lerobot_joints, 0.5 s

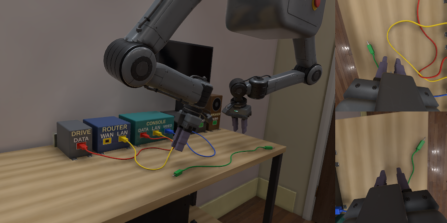R joints -4 45 -66 123 30 -99 125, 199 -228 80, 4 -34 -94, -99 -10 0, 31. L joints 13 41 -89 120 35 -100 121, 198 175 72, 12 32 -94, 94 -35 0, 23. Torso joints 657. Base. Camera -369 741 347, 73 -66 -19, -66 -75 6
{"right_j1.pos": -3.8, "right_j2.pos": 44.9, "right_j3.pos": -66.2, "right_j4.pos": 123.0, "right_j5.pos": 29.8, "right_j6.pos": -99.2, "right_j7.pos": 124.6, "right_grip.pos": 33, "left_j1.pos": 12.7, "left_j2.pos": 40.6, "left_j3.pos": -88.8, "left_j4.pos": 119.8, "left_j5.pos": 34.9, "left_j6.pos": -99.7, "left_j7.pos": 121.2, "left_grip.pos": 25, "t1.pos": 656.6, "forward.pos": 0.0, "left.pos": 0.0, "turn_left.pos": 0.0}

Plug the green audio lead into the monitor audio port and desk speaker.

{"right_j1.pos": -19.2, "right_j2.pos": 48.1, "right_j3.pos": -57.7, "right_j4.pos": 124.0, "right_j5.pos": 45.8, "right_j6.pos": -95.1, "right_j7.pos": 127.9, "right_grip.pos": 33, "left_j1.pos": 6.5, "left_j2.pos": 42.6, "left_j3.pos": -86.9, "left_j4.pos": 119.5, "left_j5.pos": 43.3, "left_j6.pos": -100.0, "left_j7.pos": 130.2, "left_grip.pos": 25, "t1.pos": 656.4, "forward.pos": 0.1, "left.pos": 0.0, "turn_left.pos": 0.0}
